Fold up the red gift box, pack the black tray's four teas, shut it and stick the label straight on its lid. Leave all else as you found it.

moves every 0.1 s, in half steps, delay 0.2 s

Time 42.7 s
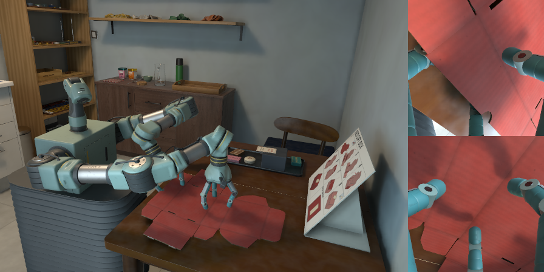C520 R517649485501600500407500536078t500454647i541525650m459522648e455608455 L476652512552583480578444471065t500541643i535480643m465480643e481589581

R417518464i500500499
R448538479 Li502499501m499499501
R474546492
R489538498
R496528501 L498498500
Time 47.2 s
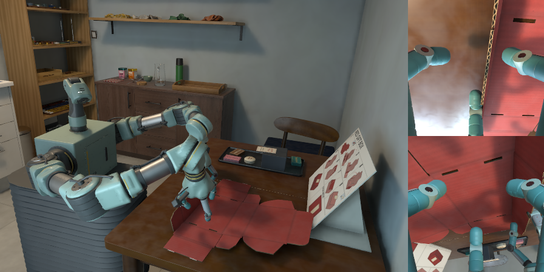C520 R504635454516592537466470589076t500455646i540523647m460523646e431605415 L499645500500600500599500516065t500541643i535480643m465479643e481591569

R528508473528540509500 L497526496
R528508473528540511500 L496526499
R528510473528538511500 L496522499
R528510475528538511500 L498520500e507526495
R528510475528538511500 L498516502
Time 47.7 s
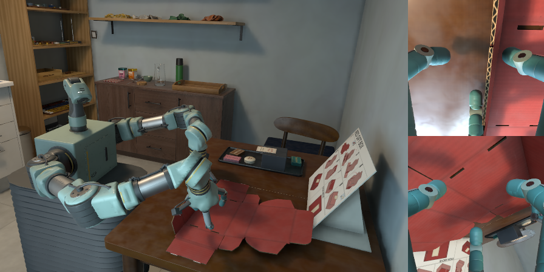C520 R510637448521585549493452587076t500455646i540523647m460523646e431609413 L498651499500600500599500516065t500541643i535480643m465480643e482595568

R526510475528540511500 L498516502
R528508475528540511500 L498516502
R526508475528540509500 L498516502
R526510475528538509500 L498518502
R527510477526536510500 L498522502
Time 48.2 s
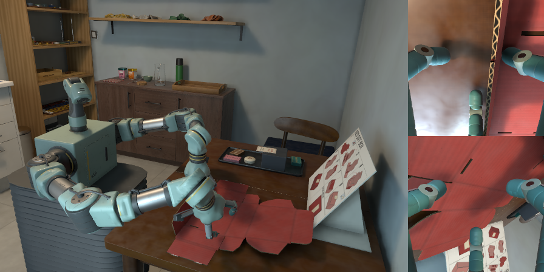C520 R516639443529576558519436575076t500455646i540523647m460523646e431613413 L498654499501600500599499516065t500540643i535480643m465480643e483598568

R520506484517526507500e507524505 L498522502
R511504492e507518505 Lt500501502
R504500497504506501500e509510505
Lt500502502
Lt500502502i501500501
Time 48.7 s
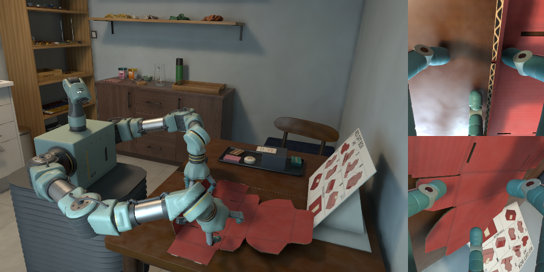C520 R520640440537570562535428560076t500455646i540523647m460523646e431617412 L498654499503600500599497516065t500540642i535480643m465479643e483599568

hold
Lt500503503
Lm499500500
R499498504
Lt500504502
R499498504 Lt500504502
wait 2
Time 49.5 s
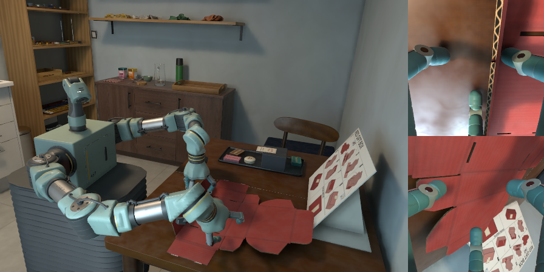C520 R520640440537569562535428560076t500455646i540523647m460523646e431617412 L498654499503600500599497517065t500540643i535480643m465479643e483599568

L498514502t500505502
L500508500i502499501m499501500
L500500500
L502494500499502506500t500500499i497502495m503502495
R498496502 L502494500499508506500t500495493m504502494
L504494499499514504500t500496494i495503494m504502494
